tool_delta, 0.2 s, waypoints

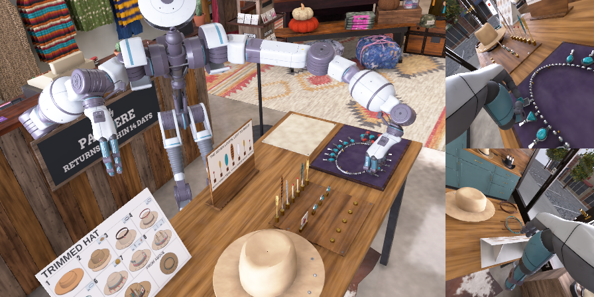R -418 678 1002, 0 100 0, 27 0 -96, 119, tips 21 -14 152, 30 130 154, 6 130 155. L 537 1030 1265, 3 100 2, 79 -3 61, 1, tips 24 -42 133, 27 -73 136, 9 -55 85. Base. Camera 1067, -6 56 83, 100 10 0

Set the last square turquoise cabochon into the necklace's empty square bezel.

R500501500500500500500t500500500 L508500516499502501499t501496499i501503498m500500500 B500500500
